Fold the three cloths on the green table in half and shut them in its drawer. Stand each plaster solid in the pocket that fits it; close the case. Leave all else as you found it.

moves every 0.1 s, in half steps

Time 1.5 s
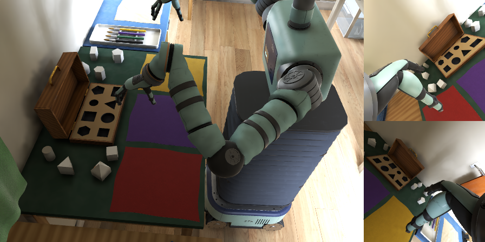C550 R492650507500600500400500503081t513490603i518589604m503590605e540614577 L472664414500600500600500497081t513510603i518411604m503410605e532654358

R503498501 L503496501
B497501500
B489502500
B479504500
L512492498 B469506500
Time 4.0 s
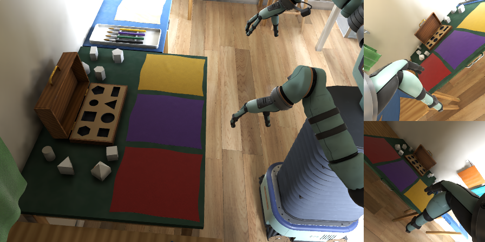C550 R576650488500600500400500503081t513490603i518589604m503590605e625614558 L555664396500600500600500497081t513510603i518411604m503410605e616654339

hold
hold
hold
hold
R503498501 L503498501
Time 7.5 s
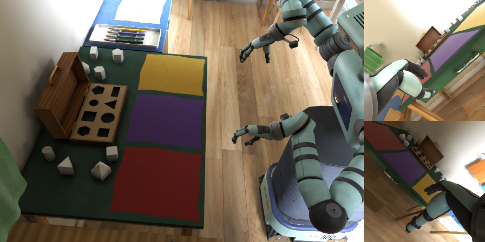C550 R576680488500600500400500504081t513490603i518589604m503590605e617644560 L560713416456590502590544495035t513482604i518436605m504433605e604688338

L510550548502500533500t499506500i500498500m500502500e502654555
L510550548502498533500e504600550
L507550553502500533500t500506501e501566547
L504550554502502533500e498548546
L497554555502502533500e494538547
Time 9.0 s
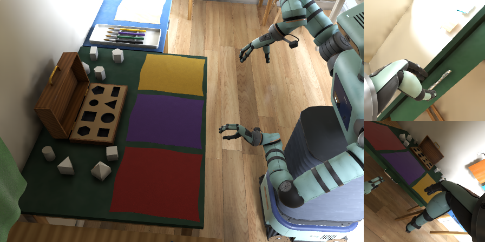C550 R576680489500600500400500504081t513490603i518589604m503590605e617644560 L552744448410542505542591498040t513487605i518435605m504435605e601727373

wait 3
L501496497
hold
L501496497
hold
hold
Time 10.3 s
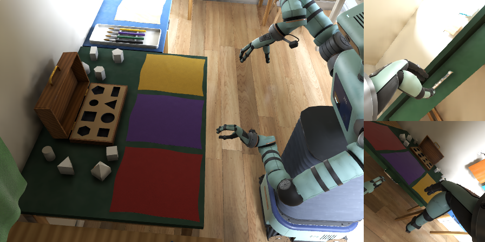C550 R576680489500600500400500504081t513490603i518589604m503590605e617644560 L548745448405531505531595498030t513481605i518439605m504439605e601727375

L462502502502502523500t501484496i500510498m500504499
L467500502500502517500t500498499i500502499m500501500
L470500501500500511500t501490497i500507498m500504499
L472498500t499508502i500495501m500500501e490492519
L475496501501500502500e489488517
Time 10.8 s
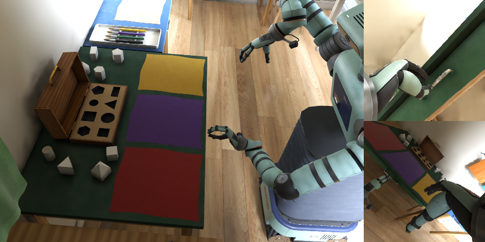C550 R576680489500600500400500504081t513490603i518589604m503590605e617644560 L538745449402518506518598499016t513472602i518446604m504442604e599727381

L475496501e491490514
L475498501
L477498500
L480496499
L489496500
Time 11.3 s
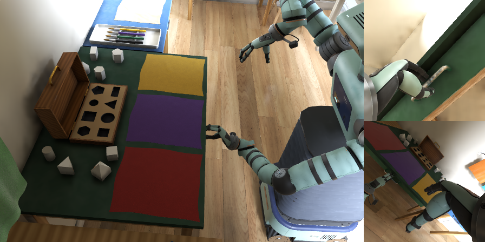C550 R576680489500600500400500504081t513490603i518589604m503590605e617644560 L531745449402517506517598499026t512480604i518441605m504441605e598725384

hold
hold
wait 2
Lt500494500i500504500m500505500
hold
Li500504500m500505500
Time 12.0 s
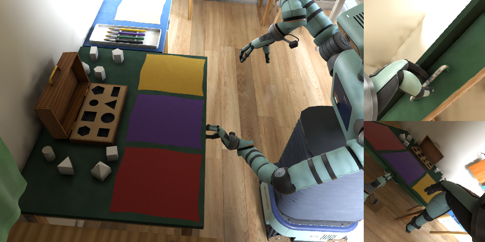C550 R576680489500600500400500504081t513490603i518589604m503590605e617644560 L530745450402518506518598499020t512476605i518443605m504444605e597725384

Lt500495500i500504500m500505500
Lt500496500i500504500m500505500
Lt500496500i500504500m500505500
Lt500495500i500504500m500505500
Lt501500500i500504500m500505500
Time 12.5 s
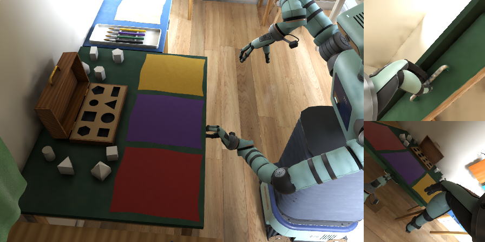C550 R576680489500600500400500504081t513490603i518589604m503590605e617644560 L530745450402518506518598499009t512471605i518449605m504451605e597725384

Lt500501500i500504500m500505500
Li500505500m500505500
Li500505500m500504500
Li500505500
Lt501491497i500505498m500503498
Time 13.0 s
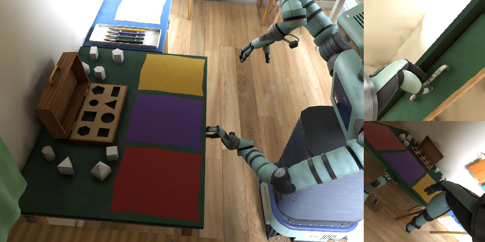C550 R576680489500600500400500504081t513490603i518589604m503590605e617644560 L530745450402518506517598499004t512473605i518455605m504457606e597725384

Lt503474489i499514493m500508495
Lt505462478i498522486m501513492
Lt506461474i498524484m501514491
Lt506464476
L515490499t506466478m501510494
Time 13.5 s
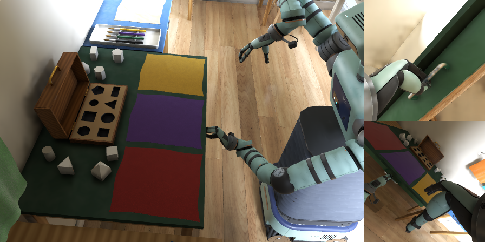C550 R575680489501600500400501504081t513490603i518589604m503590605e617644560 L529746450402518506518598499000t513464602i517460603m504463603e597725384

L523488498
L527488498
L530488499
L530488499
L532488499t506465477
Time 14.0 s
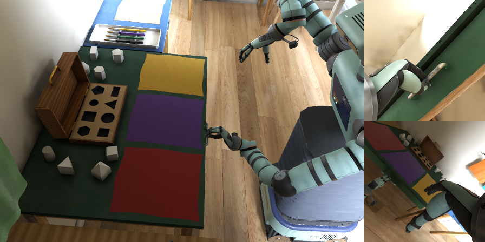C550 R576680488500600500400500504081t513490603i518589604m503590605e617644560 L534746449402518506518598499000t513465603i517460603m504463603e599726382

L532488499
L533488498501500497500
L538488498500500496500e502500489
L544488498500500496500e504502488
L551488498500500496500e509506484
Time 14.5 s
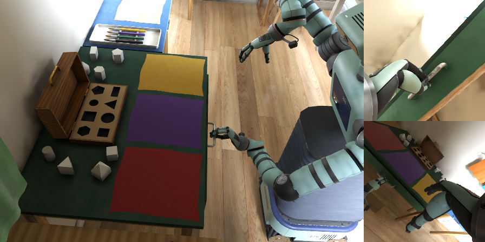C550 R576680489500600500400500504081t513490603i518589604m503590605e617644560 L542746449402521506521598499000t513465603i517460603m504463603e600727379

L554488496500500494500e511508483
L557488497500500494500
L557488497500500494500
L555488498500500494500
L555488498500500494500
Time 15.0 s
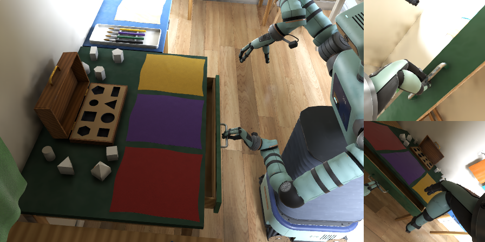C550 R576680488500600500400500504081t513490603i518589604m503590605e617644560 L554746448404528506528596498000t513465603i517460603m504463603e604731375

L557488497499500492500e511508489
L557486497500500494500
L557486497500500494500
L557488497500500494500
L557486497500500494500
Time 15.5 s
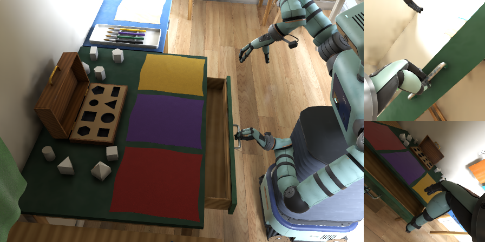C550 R576680488500600500400500504081t513490603i518589604m503590605e617644560 L567747447406535505535594498000t513465603i517460603m504464603e609734372

L555486498502500493500
L551486498502500493500e513510499
L545486500500500496500
L539488500499500498500t506464476i498521486m501507495
L532488499499500498500i498521487m501509494
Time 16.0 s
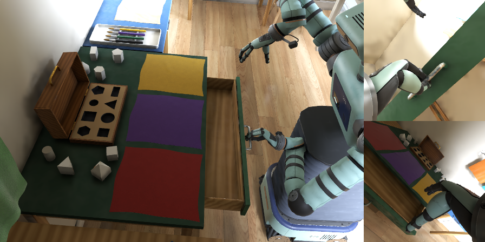C550 R576680488500600500400500504081t513490603i518589604m503590605e617644560 L578747446409540505540592497000t512465603i517461603m504464603e613738371

L522486500
L513486501502500499500
hold
hold
L518486502499500498500
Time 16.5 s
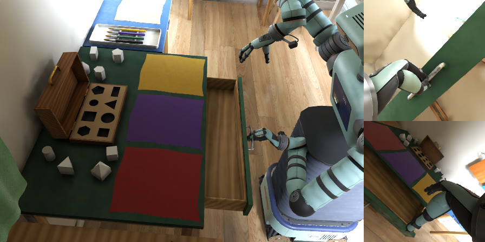C550 R576680488500600500400500504081t513490603i518589604m503590605e617644560 L579747446409541506541591498000t512465603i517461603m504464603e614738371

L526486501
L532486499501500497500
L534486500500500496500
L534486500500500496500
L534486500500500496500
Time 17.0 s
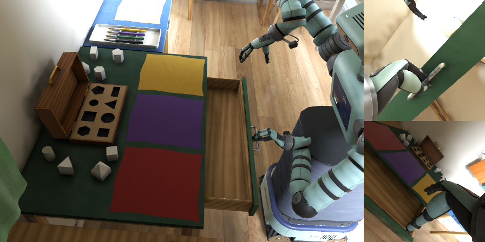C550 R576680488500600500400500504081t513490603i518589604m503590605e617644560 L585747446411545505544590498000t512465603i517461603m504464603e618741371

L532486500500500496500
L532486500500500496500
L530486499e503504503
L524486501499500498500
L518486502
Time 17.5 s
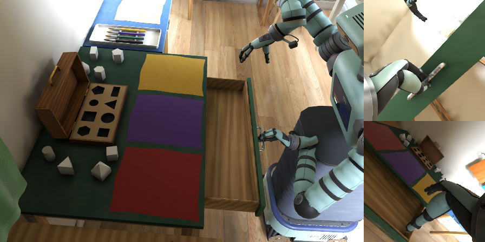C550 R576680488500600500400500504081t513490603i518589604m503590605e617644560 L590747446412548505547588497000t512465603i517461603m504464603e620742371

hold
hold
hold
L518486502501500497500
L526486501500500496500
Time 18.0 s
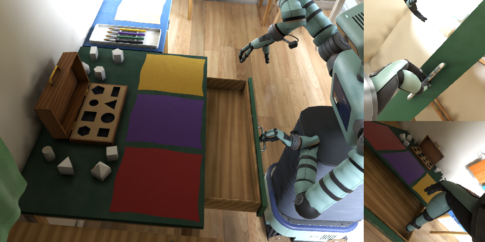C550 R576680488500600500400500504081t513490603i518589604m503590605e617644560 L592747446413549505549587497000t512465603i517461603m504464603e621743371

L530486499
L532486500500500496500
L532486500500500496500
L532486500500500496500
L530486499
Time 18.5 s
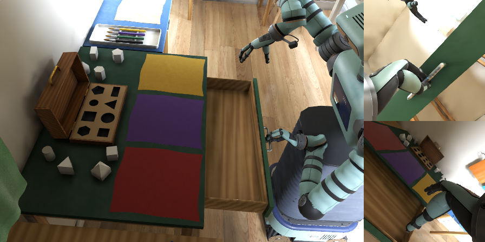C550 R576680488500600500400500504081t513490603i518589604m503590605e617644560 L598747445415552505552585497000t512465603i517461603m504464602e625745371

L526486501499500498500
L520486501499500498500
hold
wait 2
Lt503480490i499511494m501504497
Lt501500500i500501500m500501500
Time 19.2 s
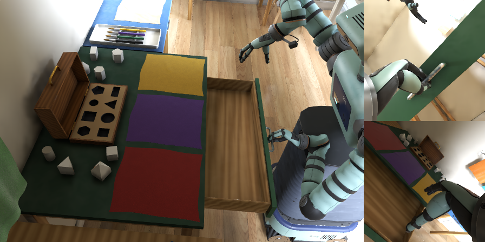C550 R576680488500600500400500504081t513490603i518589604m503590605e617644560 L599747445415553505553585497000t512466603i517461603m503464603e626746371

Lt500501500i500499500m500499500
Lt500500499i500499500m500498500
Lt500499499i500498499m500498499
Lt500499499i500498500m500498499
Lt501506500i501490500m500487500
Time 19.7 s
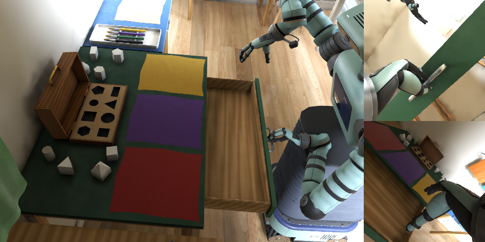C550 R576680489500600500400500504081t513490603i518589604m503590605e617644560 L600746445415553505553585497000t512471604i517457604m503459604e626746371

Lt501514500i500481501m501478501
Lt501518500i500482501m501477499
Lt501511500i500489501m501487500
Lt500502501m500496501
Lm500501502
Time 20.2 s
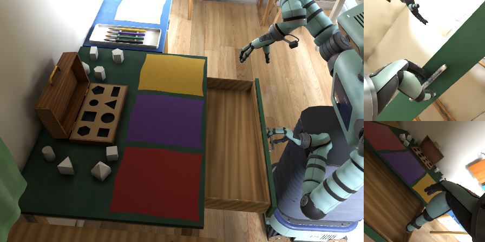C550 R576680489500600500400500504081t513490603i518589604m503590605e617644560 L601746445416553505553585497036t513486604i518439605m503437604e626746372

hold
Lt500498500
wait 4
L504496499
L506494500
L511490500
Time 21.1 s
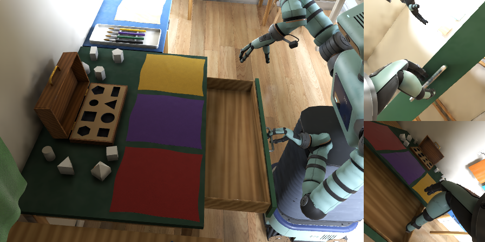C550 R576680488500600500400500504081t513490603i518589604m503590605e616644560 L601745445416553505553585497032t513483605i518439605m503438606e627746372

L515488499
L516488498
L518486497
L518486497e500502504
L518486497
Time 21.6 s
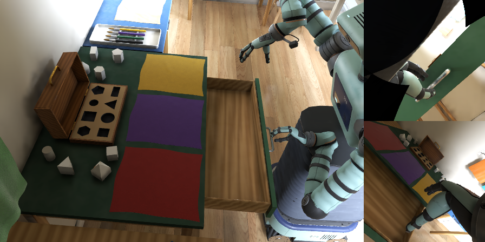C550 R576680488500600500400500504081t513490603i518589604m503590605e616644560 L605742445416553505553585497032t513483605i518439605m503438606e628748373

L513490499
L506494500
hold
hold
R504496499 L502496499
R504484499e504488500 L502486499e537498486
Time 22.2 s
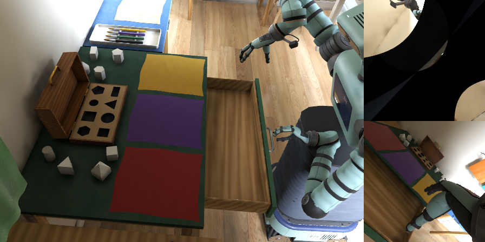C550 R576680488500600500400500504081t513490603i518589604m503590605e617644560 L607741445416553505553585497032t513483605i518439605m503438606e629748373

R506464500501500502500e512468498 L502468499501500502500e584488472
R510448498e516452498 L506452498e607472472
R507444497501500502500e518448495 L506446498e614466480
R502450499e515450494 L502450499e605464490
R498458501e514456497 L500458500e588460496
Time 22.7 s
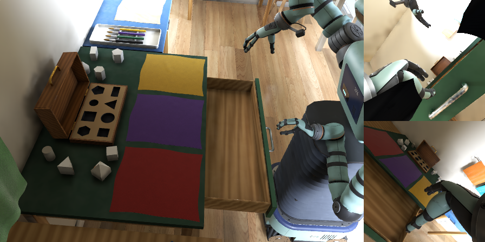C550 R577667488499600500400499504081t513490603i518589604m503590605e621632559 L607729445415553505553585497032t513483605i518439605m503438606e656742369

R497462499e511458496 L500462500e584458500
R497464499e511458496 L500464500e591458508
R499470498500500500500e509460496 L502470499e593456514
R499486498499500498500e506474498 Le586462518
R497498499 Le557482515
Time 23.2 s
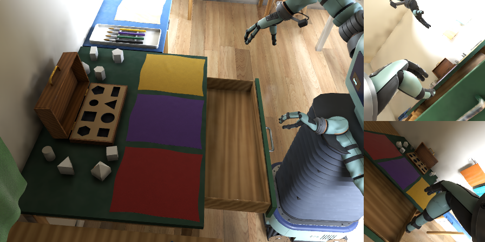C550 R577660488500600500400500503081t513490603i518589604m503590605e624621558 L607721445415553505553585497032t513483605i518439605m503438606e681730372

L499500498499500498500
hold
R502494499
Li500499501
R506494498t500506501i500494501m500494500 L501490497502500499500t500506500i500493501m500494500
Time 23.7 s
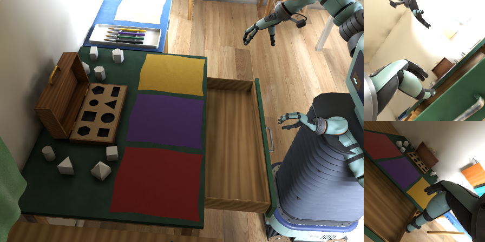C550 R576660489500600500400500503081t513490603i518589604m503590605e624621559 L607722445416554505553584497032t513483605i518438605m503438606e684730373

R504498499t500511501i500489501m500488500 L493482494501500497500t500509500i500491500m500491500
R499500498t500511501i500488501m500488500 L483470489500500496500
R495502498t500512500i500489500m500488500 L473458485499502492500
R491506499t500505500i500498500m500499500 L463448482500500489500
R489508498500502500500t501521499i500488500m500493500 L453440479499500487500e466508524
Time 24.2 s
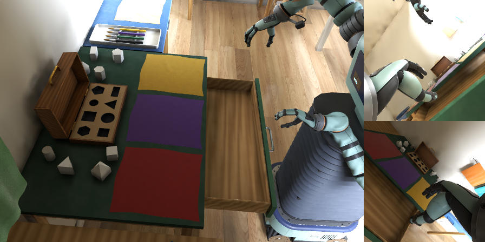C550 R575662488500600500400500503058t513504605i518574606m503575605e623622558 L600713442419559505559581497050t513492605i518430605m503429606e681731375

R485512499t500503500i500497500m500496500 L446438478499500485500e452508531
R480514499501502502500t500511500i500493500 L442440477501500485500e446508544
R476516499t500495500i500502500m500498500 L438444479499500481500e440508562
R473518497 L436446479499500475500e424500576
R469520497 L433448481497500471500e403488576
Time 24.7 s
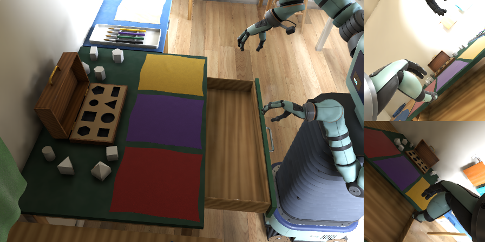C550 R568667488500600500400500505047t513511605i518570606m504571605e620624557 L584698436432573505573568496050t513492605i518429605m503429606e664732389

R463524499 L431450482497500471500e387476569
R459528499500502500500 L429454482497500471500e387464563
R458528497 L425458484497500471500e389454556
R458528497 L425468488497500469500e394446543
R458526497499502503500 L427480494497498469500e405444526
